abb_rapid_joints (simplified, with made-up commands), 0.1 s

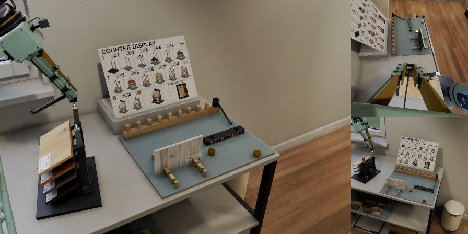R joints 9 19 107 -35 61 113, 643 -273 337, -11 -49 -87, -98 22 0, 22. Torso joints 43. Base. Camera -311 -94 809, 73 -44 -53, -50 -86 2
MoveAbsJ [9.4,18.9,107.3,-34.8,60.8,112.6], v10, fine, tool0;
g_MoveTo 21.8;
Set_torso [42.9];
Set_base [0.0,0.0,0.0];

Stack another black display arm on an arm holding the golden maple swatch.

MoveAbsJ [9.5,19.0,107.4,-34.9,60.7,112.7], v10, fine, tool0;
g_MoveTo 9.6;
Set_base [0.0,0.1,0.0];
